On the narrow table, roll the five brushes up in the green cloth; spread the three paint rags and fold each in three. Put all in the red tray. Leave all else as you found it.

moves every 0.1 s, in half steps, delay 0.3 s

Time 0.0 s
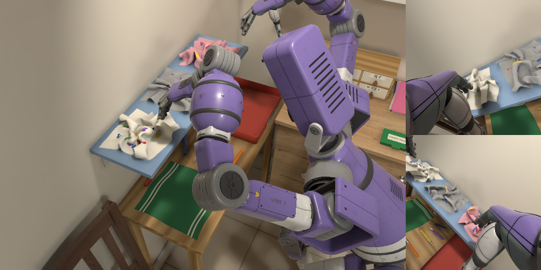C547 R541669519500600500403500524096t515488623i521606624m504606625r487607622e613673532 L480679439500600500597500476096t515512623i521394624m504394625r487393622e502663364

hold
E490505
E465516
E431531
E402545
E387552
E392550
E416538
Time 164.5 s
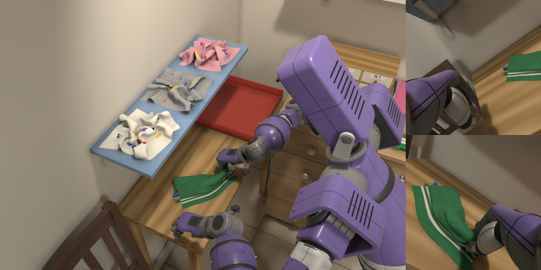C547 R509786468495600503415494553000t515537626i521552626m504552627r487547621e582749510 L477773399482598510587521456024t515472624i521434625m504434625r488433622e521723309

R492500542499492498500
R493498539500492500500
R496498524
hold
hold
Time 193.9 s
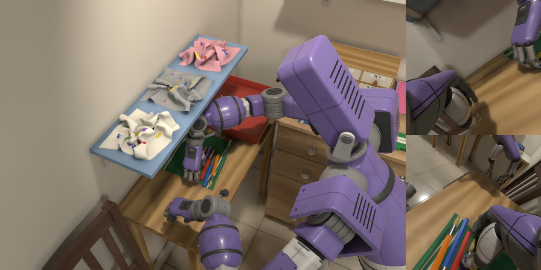C547 R485785469513597521465524409050t515515625i521579626m504580626r487580621e554729500 L470776414485598508588517455022t515472624i521435626m504435625r488434622e512736324

R505500515
R505500513
R505498511
R502492504
R498484496
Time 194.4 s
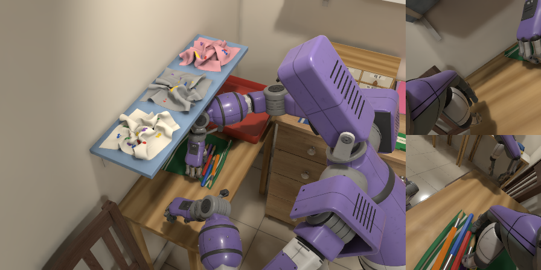C547 R487785473513597520465524409050t515515625i521579626m504580626r487580621e557728503 L470776414485598508588517455022t515472624i521435626m504435625r488434622e512736324

R496478493
R496476493
R498486496
hold
R500500500
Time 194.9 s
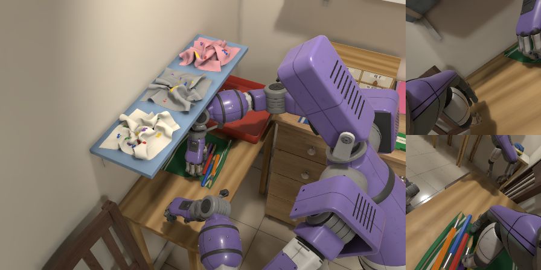C547 R487781474513597521465524409050t515515625i521579626m504580626r487580621e557726504 L470776414485598508588517455022t515472624i521435626m504435625r488434622e512736324

hold
R502500495
R512498462
R522496433
R524496427
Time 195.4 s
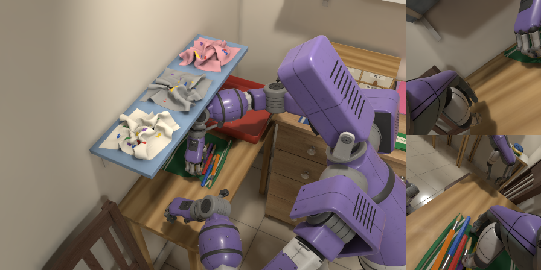C547 R487780473514597520465524409050t515515625i521579626m504580626r487580621e556726504 L470776414485598508588517455022t515472624i521435626m504435625r488434622e512736324

R521500436
R514506461
R507512483
R503516496
R501518497
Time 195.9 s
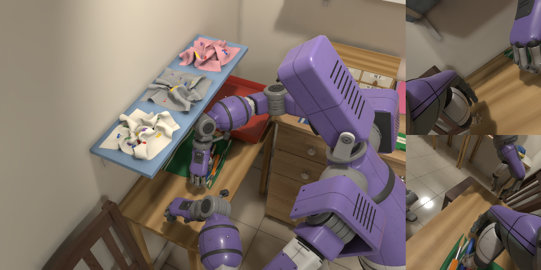C547 R492780457513597521465524409050t515515625i521579626m504580626r487580621e557727503 L470776414485598508588517455022t515472624i521435626m504435625r488434622e512736324

R501518497
R502516499e500500500
R502510504
R500502509
R504500512
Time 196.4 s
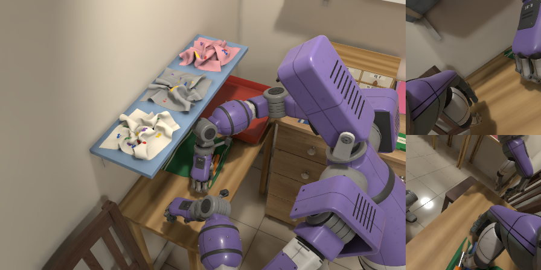C547 R493784456514597521465524409050t515515625i521579626m504580626r487580621e557730502 L470776414485598508588517455022t515472624i521435626m504435625r488434622e512736324

R505500515
R506500517
R506500517
R505500518
R505500518
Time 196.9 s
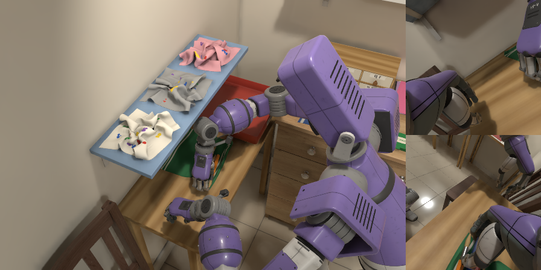C547 R494785459513597521465524409050t515515625i521579626m504580626r487580621e558729504 L470776414485598508588517455022t515472624i521435626m504435625r488434622e512736324

R505500520
R505498520
R505500520
R505500518
R505500515
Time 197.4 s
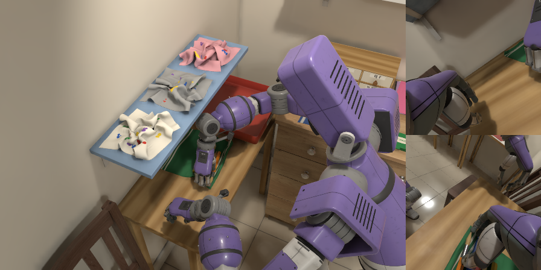C547 R495785464513597520465524409050t515515625i521579626m504580626r487580621e561730506 L470776414485598508588517455022t515472624i521435626m504435625r488434622e512736324

R505500515
R505500513
R503498510
R499490503
R496482497
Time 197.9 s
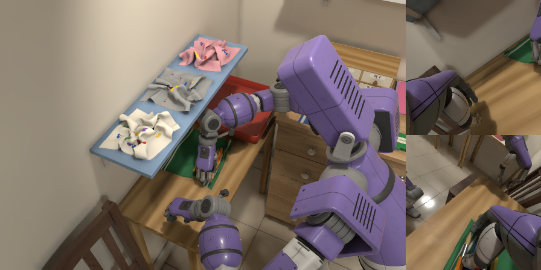C547 R497785468513597520465524409050t515515625i521579626m504580626r487580621e563730509 L470776414485598508588517455022t515472624i521435626m504435625r488434622e512736324

R497476495
R497474495500504500500
R500480504497514504500
R505490515495524507500
R507494523494530510500e541498533
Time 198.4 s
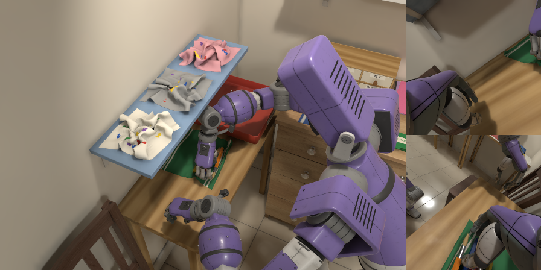C547 R496781468514597520465524409050t515515625i521579626m504580626r487580621e563728509 L470776414485598508588517455022t515472624i521435626m504435625r488434622e512736324

R508492525494532510500
R506492526494532510500
R507494528494530510500
R509494531494532510500
R512494532494532510500
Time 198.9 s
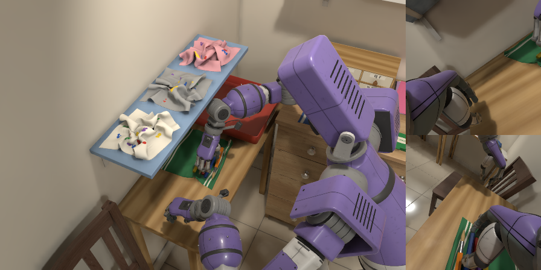C547 R498778473510599513442517420050t515515625i521579626m504580626r487580621e571727516 L470776414485598508588517455022t515472624i521435626m504435625r488434622e512736324

R511494535494530510500
R509494536494530510500
R510496538494532510500
R511496539494532510500
R514496542494530510500
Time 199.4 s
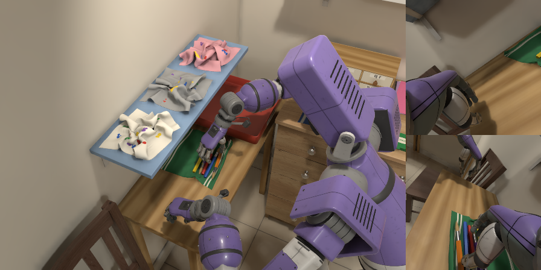C547 R500776482503600505420506441050t515515625i521579626m504580626r487580621e583728522 L470776414485598508588517455022t515472624i521435626m504435625r488434622e512736324

R515496544493530508500
R514496545493530508500
R514498545496530509500e544490511
R509500527498518505500
R503500510
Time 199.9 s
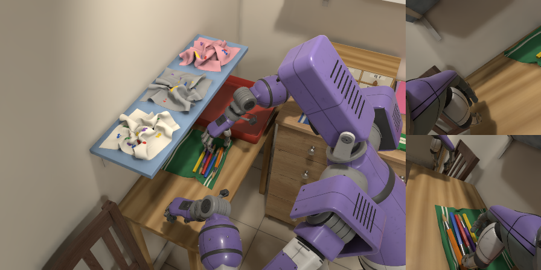C547 R503775493495600499406495467050t515515625i521579626m504580626r487580621e597728527 L470776414485598508588517455022t515472624i521435626m504435625r488434622e512736324

hold
hold
R494502492500508500500t500498500i500501500m500501500r500501500
R485502483499516498500
R483502479500520496500t500495500i500505500m500505500r500505500
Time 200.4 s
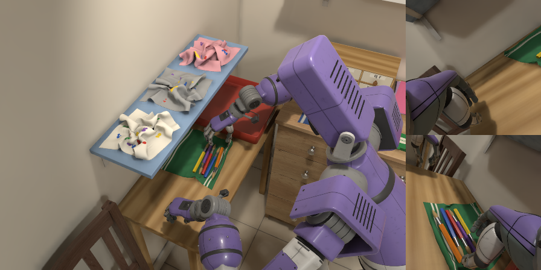C547 R504775497492600498403491478050t515515625i521579626m504580626r487580621e603727528 L470776414485598508588517455022t515472624i521435626m504435625r488434622e512736324

R484502481500520496500t500498500i500502500m500502500r500502500
R485504483499518498500t500494500i500506500m500506500r500506500
R487504482499518498500t500497500i500502500m500502500r500502500
R487504482501520497500t500493500i500506500m500506500r500506500
R487504482501520497500t500497500i500503500m500503500r500503500
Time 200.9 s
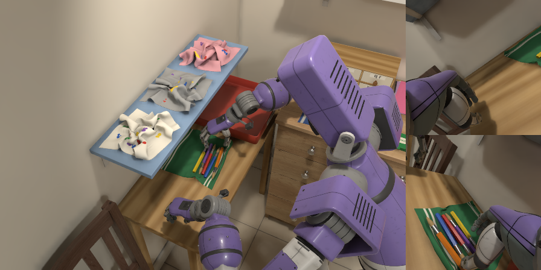C547 R501775493494600499400494493057t515511625i521583626m504583626r487583621e597729526 L470776414485598508588517455022t515472624i521435626m504435625r488434622e512736324

R487504484500518496500t500494500i500506500m500506500r500506500
R487504484500518496500t500497500
R487506487501520497500t500494500i500506500m500506500r500506500
R488506486499520498500
R489506488498518496500t500494500i500505500m500505500r500505500
